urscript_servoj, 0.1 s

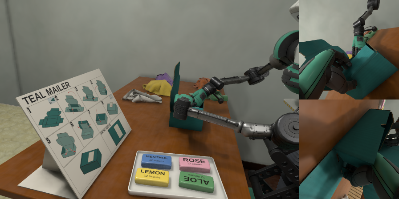R joints 35 46 -52 110 30 -37 -52, 551 -111 24, 81 -15 -57, 5 98 -19, 0, tips 16 41 123, 21 53 124, 3 52 125, -13 49 121, -28 51 110. L joints 40 31 -26 74 113 -75 -95, 542 108 84, 19 -62 -76, 13 78 -61, 38, tips 15 -20 124, 21 -74 125, 4 -73 125, -12 -74 122, -27 -75 110. Torso joints 234. Base. Camera 478 1004 434, 23 -92 -32, -96 -26 5
servoj([0.6155, 0.8066, -0.9054, 1.9164, 0.5153, -0.6525, -0.9073]) # right
rq_move(255) # right
set_thumb([0.016, 0.041, 0.123]) # right
set_index([0.021, 0.053, 0.124]) # right
set_middle([0.003, 0.052, 0.125]) # right
set_ring([-0.013, 0.049, 0.121]) # right
set_little([-0.028, 0.051, 0.110]) # right
servoj([0.6994, 0.5494, -0.4505, 1.2911, 1.9786, -1.3090, -1.6598]) # left
rq_move(153) # left
set_thumb([0.015, -0.020, 0.124]) # left
set_index([0.021, -0.074, 0.125]) # left
set_middle([0.004, -0.073, 0.125]) # left
set_ring([-0.012, -0.074, 0.122]) # left
set_little([-0.027, -0.075, 0.110]) # left
set_torso([0.234])
set_base([0.000, 0.000, 0.0000])

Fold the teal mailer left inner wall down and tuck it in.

servoj([0.6134, 0.8000, -0.9073, 1.9068, 0.5035, -0.6513, -0.9072]) # right
set_thumb([0.020, 0.076, 0.103]) # right
set_index([0.019, 0.031, 0.113]) # right
set_middle([0.004, 0.046, 0.122]) # right
set_ring([-0.012, 0.048, 0.121]) # right
servoj([0.7080, 0.6288, -0.5479, 1.4945, 1.7505, -1.1625, -1.4682]) # left
rq_move(155) # left
set_thumb([0.015, -0.020, 0.125]) # left
set_index([0.021, -0.073, 0.125]) # left
set_middle([0.004, -0.074, 0.125]) # left
set_ring([-0.013, -0.074, 0.122]) # left
set_base([0.000, 0.000, -0.0001])
